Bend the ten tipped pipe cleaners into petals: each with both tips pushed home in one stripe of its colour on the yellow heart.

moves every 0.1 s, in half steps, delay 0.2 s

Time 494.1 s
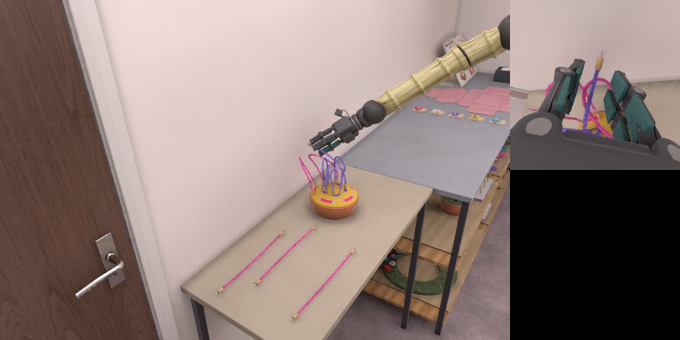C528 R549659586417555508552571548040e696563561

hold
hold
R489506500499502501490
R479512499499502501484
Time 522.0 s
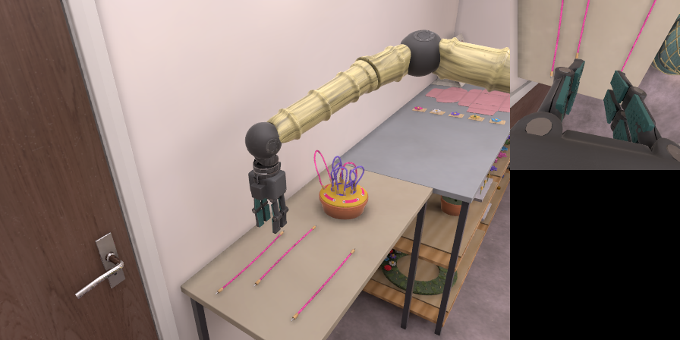C528 R496656464503600501578499437040e600567507

R476598521500502500500e483566480
R483600514e484566479
R490594510
R499582504
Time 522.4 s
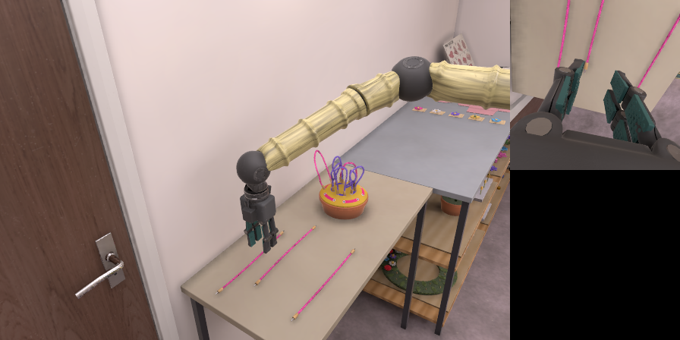C528 R490678469503600501577498437040e595583503

R501562501e500540494
R501542499
R500520500
hold
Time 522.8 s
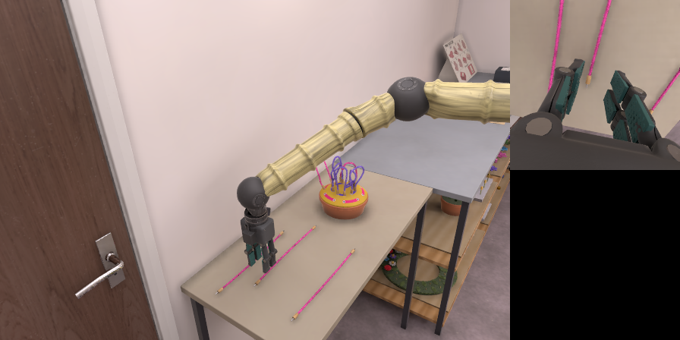C528 R489694470503600501578498437040e594592500

hold
hold
R497512503501496501489
R494528506501494501479
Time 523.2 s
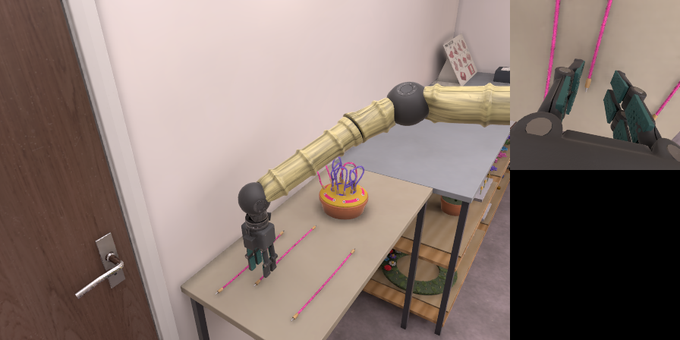C528 R489696470503600502578499437040e594592500

R494538503500494500500
R494538503500496500500
R499534501
R499526501
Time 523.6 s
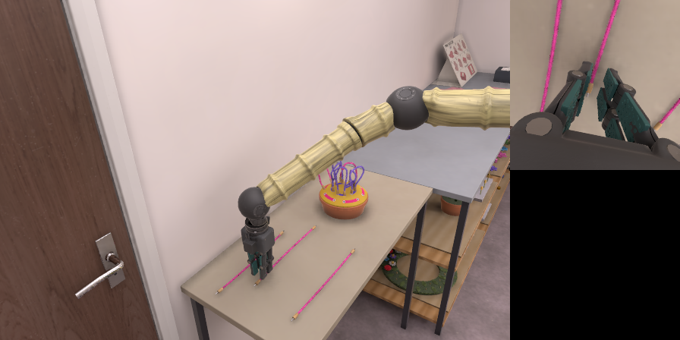C528 R488703471502600502580499440019e593597497

R500518500
R500510500
R501508499
hold
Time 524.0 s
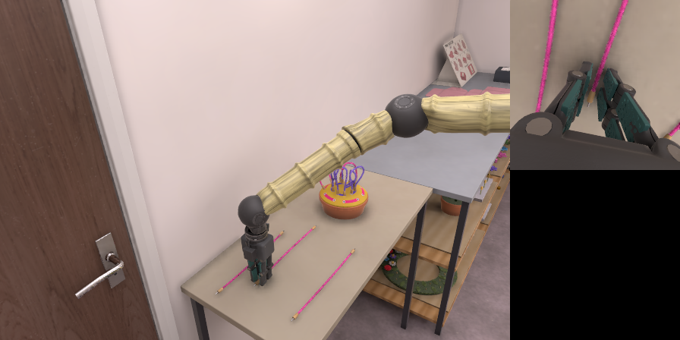C528 R488707471502600502580500440019e593599496

R500508500500498500490
R500508500500498500490e500510500
R501508499501500499484e503510500
hold
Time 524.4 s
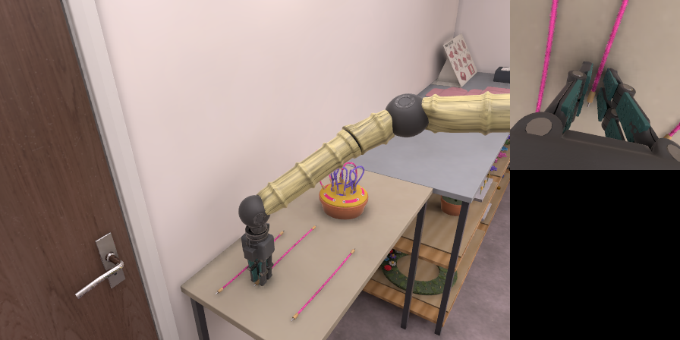C528 R488707471501600502581500441009e593600497

hold
hold
R500506500
hold
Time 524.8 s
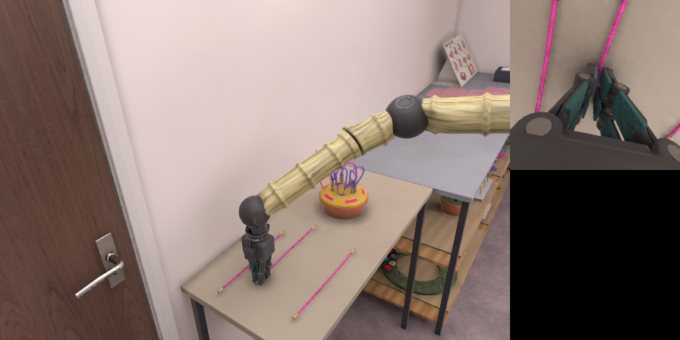C528 R488707471501600502581500441007e593600497

hold
R503482500506500508500
R503454500512500517500
R501428499517500525500e512416534
R504418496523500531500
